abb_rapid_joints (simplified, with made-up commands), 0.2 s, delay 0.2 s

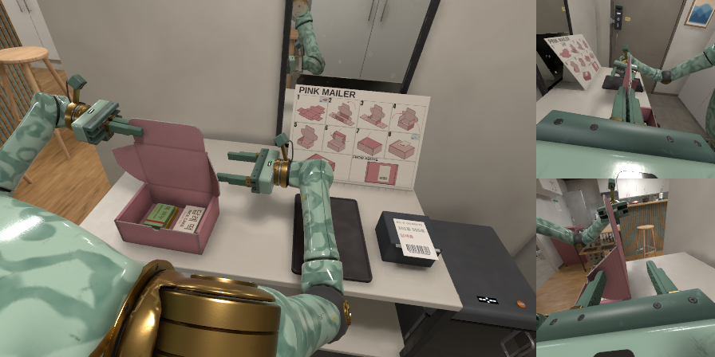R joints 42 26 -10 89 138 -93 -44, 558 -137 180, 10 99 -7, 99 -9 10, 70. L joints 55 24 -20 92 136 -90 -33, 555 68 258, -1 -99 -11, -99 3 -10, 2. Torso joints 225. Base. Camera 13 -288 597, 78 7 -63, 13 -99 5
T_ROB_R: MoveAbsJ [42.0,26.0,-10.4,88.6,137.9,-92.8,-43.8], v10, fine, tool0;
T_ROB_R: g_MoveTo 69.7;
T_ROB_L: MoveAbsJ [55.2,23.7,-20.1,91.6,136.0,-89.8,-33.0], v10, fine, tool0;
T_ROB_L: g_MoveTo 2.4;
Set_torso [224.8];
Set_base [0.0,0.0,0.0];

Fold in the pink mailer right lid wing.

T_ROB_R: MoveAbsJ [45.6,20.1,-14.7,85.7,135.0,-94.3,-43.6], v150, fine, tool0;
T_ROB_R: g_MoveTo 30.2;
T_ROB_L: MoveAbsJ [54.5,23.7,-19.6,92.3,134.9,-88.7,-32.9], v20, fine, tool0;
T_ROB_L: g_MoveTo 0.0;
